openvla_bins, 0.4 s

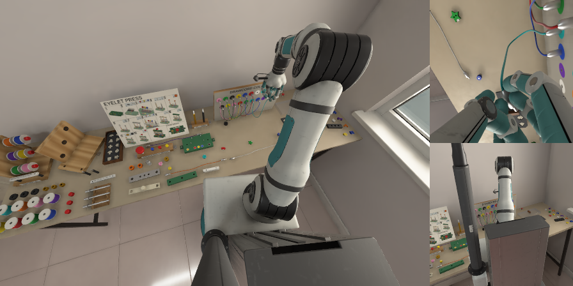R 306 -258 806, 4 55 83, 80 -51 30, 26, tips 0 28 100, 16 -5 146, 11 14 147, -10 13 147, -15 -5 147. Base. Camera 837, 0 -48 -88

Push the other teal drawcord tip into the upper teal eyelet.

135 105 120 136 85 41 17 128 128 128 128 128 128 128 128 128 128 128 128 128 128 128 128 128 128
